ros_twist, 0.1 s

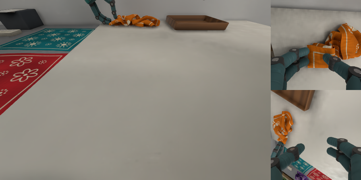R 565 -175 932, 24 42 -87, -81 -41 -42, 43, tips 0 -31 146, 12 30 147, -12 29 147. L 762 119 828, 26 -53 -81, -28 -84 47, 26, tips 0 22 145, 12 -21 146, -12 -21 146. Base. Head 0 45. Camera 177 0 914, 71 0 -71, 0 -100 0

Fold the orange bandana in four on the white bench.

right_twist: {linear: {x: 0.000, y: 0.000, z: 0.000}, angular: {x: 0.00, y: 0.00, z: 0.00}}
right_gripper: {position: 0.043}
right_thumb: {thumb_x: 0.000, thumb_y: 0.000, thumb_z: 0.000}
right_index: {index_x: 0.000, index_y: 0.000, index_z: 0.000}
right_middle: {middle_x: 0.000, middle_y: 0.000, middle_z: 0.000}
left_twist: {linear: {x: -0.003, y: -0.021, z: -0.004}, angular: {x: 0.00, y: 0.00, z: 0.00}}
left_gripper: {position: 0.026}
left_thumb: {thumb_x: 0.000, thumb_y: 0.000, thumb_z: 0.000}
left_index: {index_x: 0.000, index_y: 0.000, index_z: 0.000}
left_middle: {middle_x: 0.000, middle_y: 0.000, middle_z: 0.000}
cmd_vel: {linear: {x: 0.000, y: 0.000}, angular: {z: 0.00}}
head: {pan: 0.00, tilt: 0.00}
